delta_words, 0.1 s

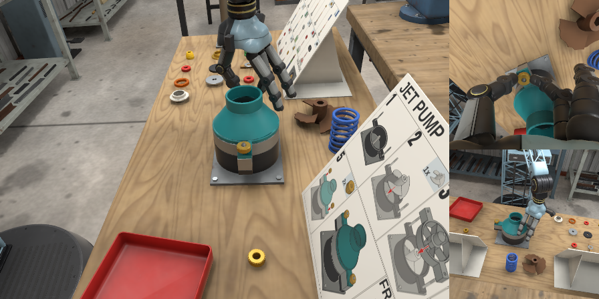R 13 415 751, -1 100 0, 85 1 -52, 21, tips 0 -24 175, 30 104 173, 0 20 177, -30 99 175. Base. Camera 536, -6 62 78, 100 9 0

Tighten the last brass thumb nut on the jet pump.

R left 1 up 1 away 1 cw 5 close 13t500500499i500504497m500500501r500506497 B500500500
